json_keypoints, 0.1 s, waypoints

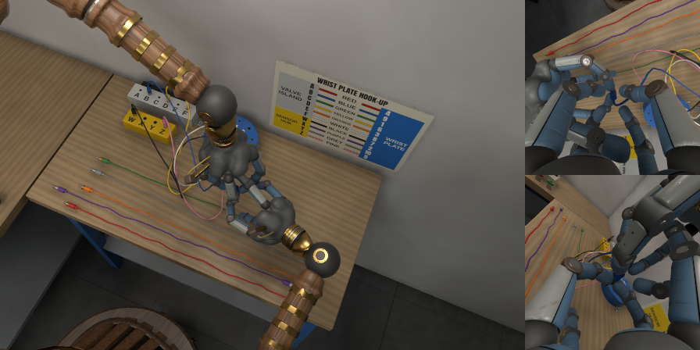R 596 -77 191, 12 98 -17, 99 -13 0, 6, tips 0 -12 162, 116 0 177, 0 14 164, -127 0 172. L 598 -73 232, -2 -17 -98, -61 78 -12, 40, tips 0 29 179, 30 0 179, 0 -30 178, -30 0 179. Base. Camera 214 -379 1243, 39 23 -89, 59 -81 5
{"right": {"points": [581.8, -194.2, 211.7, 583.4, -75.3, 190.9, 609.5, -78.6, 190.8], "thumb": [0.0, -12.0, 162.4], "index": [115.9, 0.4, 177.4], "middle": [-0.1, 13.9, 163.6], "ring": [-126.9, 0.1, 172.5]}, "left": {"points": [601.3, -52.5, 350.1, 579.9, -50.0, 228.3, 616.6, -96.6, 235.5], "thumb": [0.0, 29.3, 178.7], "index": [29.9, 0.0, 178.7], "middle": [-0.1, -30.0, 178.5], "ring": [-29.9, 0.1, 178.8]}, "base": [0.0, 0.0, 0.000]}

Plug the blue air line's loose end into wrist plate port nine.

{"right": {"points": [581.6, -193.9, 211.9, 586.4, -75.5, 190.9, 606.2, -78.0, 190.9], "thumb": [0.0, -3.0, 155.2], "index": [116.5, 0.4, 176.6], "middle": [0.0, -0.8, 152.5], "ring": [-129.1, -0.8, 170.8]}, "left": {"points": [601.8, -54.9, 333.0, 584.4, -57.1, 211.9, 613.8, -94.4, 217.9], "thumb": [0.0, 23.2, 177.7], "index": [23.5, 0.0, 177.7], "middle": [-0.1, -23.7, 177.5], "ring": [-23.2, 0.1, 177.8]}, "base": [-0.1, 0.0, 0.000]}
